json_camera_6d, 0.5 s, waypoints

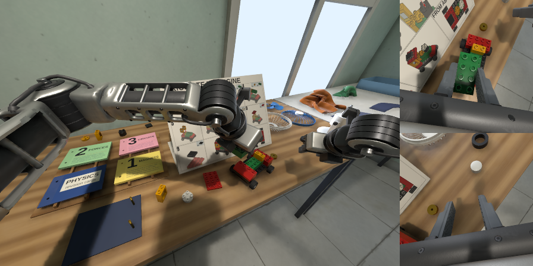R 368 61 448, 21 28 94, 95 18 -27, 41. L 126 39 390, 46 43 78, 65 43 -62, 31. Base. Camera 1131, 0 -82 -57
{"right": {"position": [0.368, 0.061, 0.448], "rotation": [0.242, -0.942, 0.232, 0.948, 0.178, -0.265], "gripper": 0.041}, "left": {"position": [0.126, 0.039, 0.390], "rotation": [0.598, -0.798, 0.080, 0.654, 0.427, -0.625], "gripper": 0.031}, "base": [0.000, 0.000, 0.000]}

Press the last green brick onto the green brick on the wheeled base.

{"right": {"position": [0.368, 0.061, 0.448], "rotation": [0.242, -0.942, 0.232, 0.948, 0.178, -0.265], "gripper": 0.041}, "left": {"position": [0.161, 0.077, 0.417], "rotation": [0.627, -0.777, 0.047, 0.607, 0.451, -0.654], "gripper": 0.020}, "base": [0.000, 0.000, 0.000]}
